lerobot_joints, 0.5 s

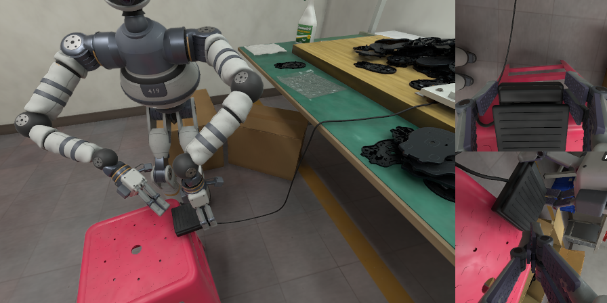R joints 77 33 90 100 -153 -25 124, 462 41 624, 44 69 -57, 31 48 82, 0. L joints 106 26 62 82 -96 -65 -15, 448 175 565, -4 12 -99, 97 25 0, 92. Torso joints 365. Camera 864 249 1174, -77 2 -64, 6 100 -4
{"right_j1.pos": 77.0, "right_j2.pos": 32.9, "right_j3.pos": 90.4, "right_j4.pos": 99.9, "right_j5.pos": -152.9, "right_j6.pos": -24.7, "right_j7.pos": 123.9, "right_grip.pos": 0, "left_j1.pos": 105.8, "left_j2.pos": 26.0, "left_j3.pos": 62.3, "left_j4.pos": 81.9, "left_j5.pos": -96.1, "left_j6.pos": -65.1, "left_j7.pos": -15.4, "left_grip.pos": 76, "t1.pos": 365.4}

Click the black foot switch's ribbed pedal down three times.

{"right_j1.pos": 73.7, "right_j2.pos": 24.1, "right_j3.pos": 91.2, "right_j4.pos": 89.0, "right_j5.pos": -155.1, "right_j6.pos": -22.7, "right_j7.pos": 123.0, "right_grip.pos": 0, "left_j1.pos": 105.9, "left_j2.pos": 25.7, "left_j3.pos": 62.1, "left_j4.pos": 81.7, "left_j5.pos": -96.2, "left_j6.pos": -65.4, "left_j7.pos": -15.2, "left_grip.pos": 68, "t1.pos": 365.4}
